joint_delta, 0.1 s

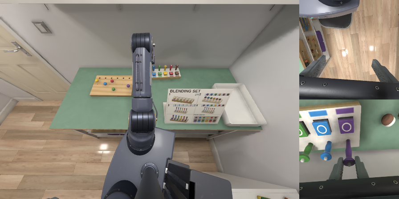R joints 70 39 -12 74 18 21 -20, 203 -810 918, 15 -44 -88, 95 31 0, 26. L joints -7 -8 7 127 -20 67 23, 278 208 1109, 0 0 -100, 0 100 0, 110. Torso joints 591. Base. Head -75 60. Camera -12 -66 1588, 13 -48 -87, -97 -26 0

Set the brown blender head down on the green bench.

R502505503500501496499490
